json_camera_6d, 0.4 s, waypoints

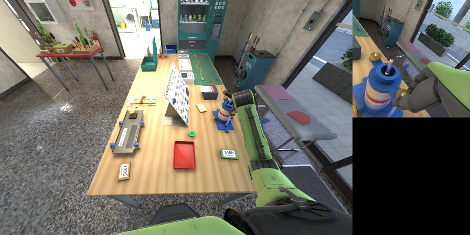R 346 -25 686, -4 54 84, 85 -42 32, 8, tips 40 30 125, 21 64 127, 6 43 74, -10 40 66. Base. Head -8 48. Camera 653, 0 -67 -74
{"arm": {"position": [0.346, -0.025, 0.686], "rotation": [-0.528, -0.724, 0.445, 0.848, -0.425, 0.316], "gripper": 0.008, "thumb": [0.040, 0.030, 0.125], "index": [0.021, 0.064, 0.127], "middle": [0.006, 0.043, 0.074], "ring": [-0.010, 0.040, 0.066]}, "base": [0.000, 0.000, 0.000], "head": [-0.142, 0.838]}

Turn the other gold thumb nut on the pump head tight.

{"arm": {"position": [0.346, -0.027, 0.688], "rotation": [-0.525, -0.726, 0.444, 0.850, -0.422, 0.315], "gripper": 0.035, "thumb": [0.028, 0.008, 0.123], "index": [0.021, 0.076, 0.128], "middle": [0.006, 0.043, 0.074], "ring": [-0.010, 0.041, 0.066]}, "base": [0.000, 0.000, 0.000], "head": [-0.144, 0.840]}
